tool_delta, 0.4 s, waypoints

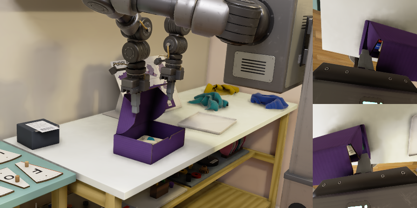R 78 400 1610, -4 100 -7, 53 8 85, 0. L -48 401 1404, 4 100 7, 52 -8 85, 0. Camera 1390, 2 26 97, 100 -6 0

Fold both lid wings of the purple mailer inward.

R464503550501500499501 L455500550500500499501
